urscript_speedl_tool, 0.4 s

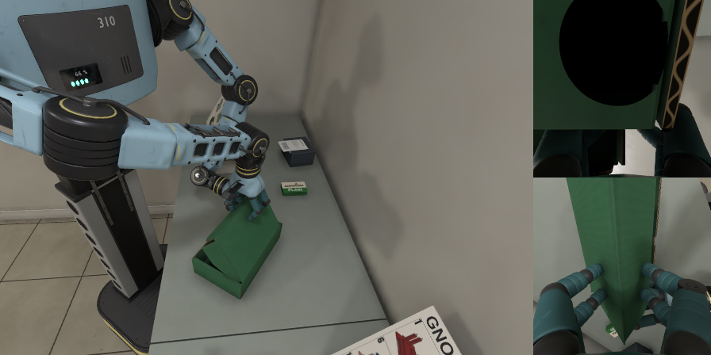R -14 548 497, -1 100 1, -86 -1 52, 43, tips 18 -29 130, 19 30 130, -19 31 130, -19 -28 130. L 37 606 561, 89 8 -46, 46 2 89, 12, tips 18 16 129, 19 -13 129, -19 -15 129, -19 13 128. Base. Camera 1524, 5 66 75, 100 -8 0

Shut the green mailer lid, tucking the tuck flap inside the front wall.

speedl(in_tool([0.000, -0.004, 0.007, -0.01, -0.01, -0.09]), a=5) # right
rq_move(193) # right
set_thumb([0.000, 0.000, 0.000]) # right
set_index([0.000, 0.000, 0.000]) # right
set_middle([0.000, 0.000, 0.000]) # right
set_ring([0.000, 0.001, 0.002]) # right
speedl(in_tool([0.015, 0.002, -0.034, 0.00, 0.00, 0.00]), a=5) # left
rq_move(199) # left
set_thumb([0.000, 0.002, 0.002]) # left
set_index([0.000, -0.001, 0.004]) # left
set_middle([0.000, -0.014, 0.005]) # left
set_ring([0.000, 0.003, 0.005]) # left
set_base([0.000, 0.000, 0.000])
